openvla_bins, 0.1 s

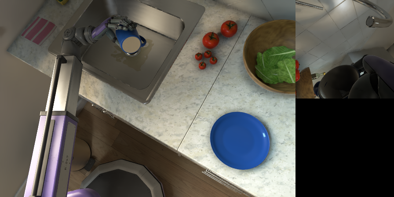R -67 -235 853, 89 45 2, 37 -71 -60, 72, tips 15 1 123, 21 90 123, 4 85 123, -13 85 120, -28 84 106. Camera 858, -13 -31 -94

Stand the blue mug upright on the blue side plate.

128 128 128 128 128 128 156 128 128 128 128 128 128 128 128 128 128 128 128 128 128 128
